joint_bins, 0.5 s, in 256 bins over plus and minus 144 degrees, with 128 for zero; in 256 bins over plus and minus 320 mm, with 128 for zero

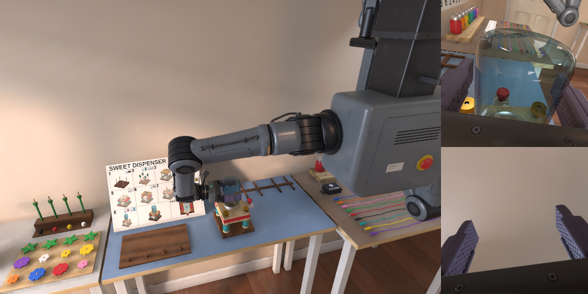R joints -10 6 1 138 -2 -20 -23, 513 -245 473, 95 6 31, 10 87 -49, 94. L joints 62 79 -120 86 15 83 -132, 317 360 189, -4 -100 -5, -100 4 -1, 94. Torso joints 507. Base. Camera -555 608 845, 88 -19 -44, -22 -98 -2

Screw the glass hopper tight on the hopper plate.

128 128 128 128 128 128 128 255 159 131 105 135 103 120 112 255 128 128 128 128
